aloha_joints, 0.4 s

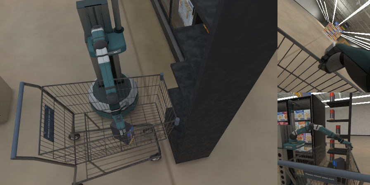R joints -2 60 58 7 0, 874 50 908, 31 1 -95, 95 4 31, 2, tips 15 38 124, 21 54 125, 5 55 125. Torso joints 587. Camera 1494 84 2229, -57 8 -82, 20 98 -5
[-0.042, 1.055, 1.008, 0.120, 0.001, 0.02, 0.015, 0.038, 0.124, 0.021, 0.054, 0.125, 0.005, 0.055, 0.125, 0.587]

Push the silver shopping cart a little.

[-0.038, 1.048, 1.016, 0.119, -0.001, 0.00, 0.017, 0.055, 0.117, 0.020, 0.042, 0.120, 0.004, 0.049, 0.122, 0.587]
